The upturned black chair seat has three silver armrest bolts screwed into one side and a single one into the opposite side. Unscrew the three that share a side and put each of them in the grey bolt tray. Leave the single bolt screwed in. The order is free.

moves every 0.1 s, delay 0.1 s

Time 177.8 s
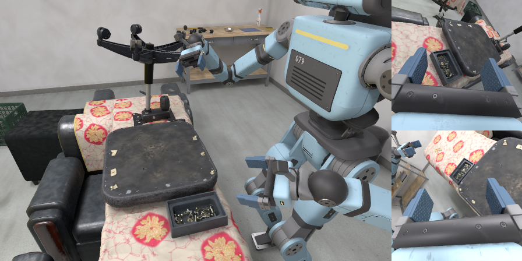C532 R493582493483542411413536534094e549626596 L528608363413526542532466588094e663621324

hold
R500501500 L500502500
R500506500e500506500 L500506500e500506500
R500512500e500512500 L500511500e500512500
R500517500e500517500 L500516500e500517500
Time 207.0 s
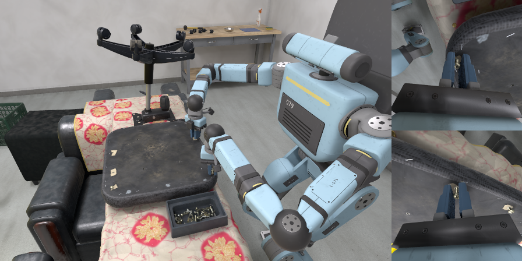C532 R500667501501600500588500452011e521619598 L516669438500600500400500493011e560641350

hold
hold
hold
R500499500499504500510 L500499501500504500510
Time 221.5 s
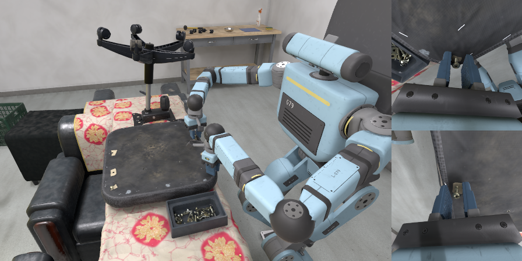C532 R500667501500600500402500481022e523626598 L516668439500600500573500568021e557626347

R500500500500557500500 L500500500500557500500
R500500500500557500500 L500500499500557499500
R501501500500557500500 L500500499500557499500
R500500500500557500500 L499499500500557500500
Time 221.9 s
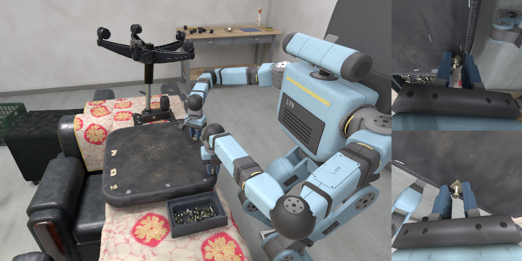C532 R500667501500600500423500564022e523628598 L516668438500600500599500487021e556622347

R500500500500557500500 L500500501500557500500
R500500500500557500500e501504500 L500500500500557500500
R500500500501557500500 L500499500500557500500
R500500500501557500500 L500500500500557500500
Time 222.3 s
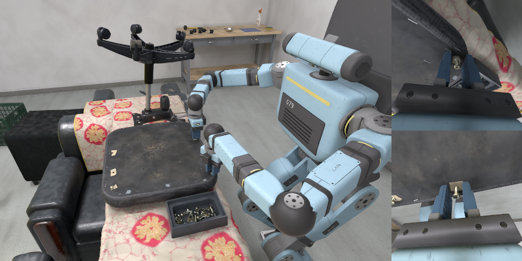C532 R500667501500600500501500600022e524630598 L516668438500600500552500415021e556619347

R500500499500557500500 L500500500500557500500
R500500500500557500500 L500500500500557500500
R500500500500557500500 L500500500500557500500
R500500500500557500500e501506499 L500500500500557500500
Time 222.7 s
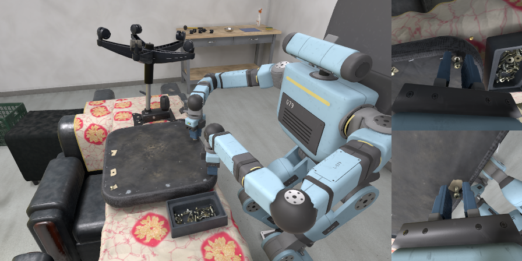C532 R500667501500600500578500562022e524635597 L516668439500600500467500406021e555616347

R500500500500553500478 L500500500500553499479
R500500500500532500500 L500500500500532500500
R500500500500510500500 L500499500500510500500
hold
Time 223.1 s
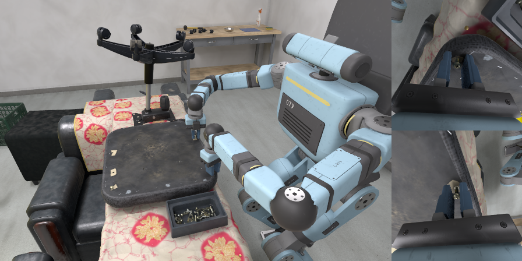C532 R500667501500600500600500505011e525636596 L516668439500600500418500442012e555615347

R500500500500500500500
hold
R500500500500496500500 L500500500500496500500
R500500500500475500500 L500500500500475500500
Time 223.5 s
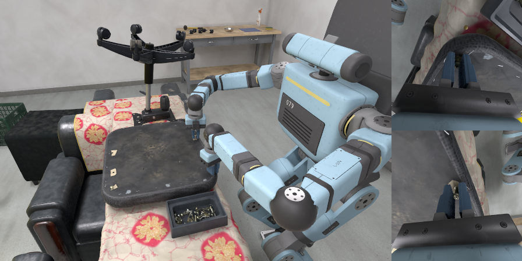C532 R500667501500600500600500507011e525636596 L516668439500600500420500440011e555615347

R500500500500453500500 L500500500500453500500e500500500
R500500500500444500500 L500500500500444500500
R500500500500443500500 L500500500500443500500
R500500500500442500500 L501500500500442500500
